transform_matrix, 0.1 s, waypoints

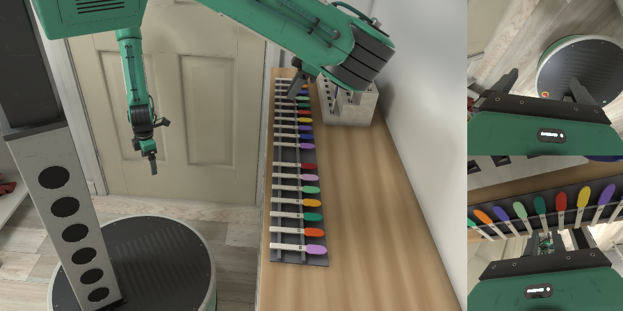R 533 -92 897, -31 23 -92, -57 -82 -1, 27. L 175 253 526, 0 0 -100, -2 -100 0, 110. Camera -77 -839 1412, 39 68 -62, 88 -48 1
right matrix: 0.759 -0.574 -0.307 0.533 -0.527 -0.819 0.227 -0.092 -0.381 -0.011 -0.924 0.897; gripper: 0.027
left matrix: 1.000 -0.015 0.001 0.175 -0.015 -1.000 -0.001 0.253 0.001 0.001 -1.000 0.526; gripper: 0.110

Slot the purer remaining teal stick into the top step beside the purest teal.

right matrix: 0.728 -0.571 -0.378 0.533 -0.499 -0.821 0.279 -0.091 -0.470 -0.014 -0.883 0.888
left matrix: 1.000 0.000 0.001 0.175 0.000 -1.000 -0.001 0.252 0.001 0.001 -1.000 0.526
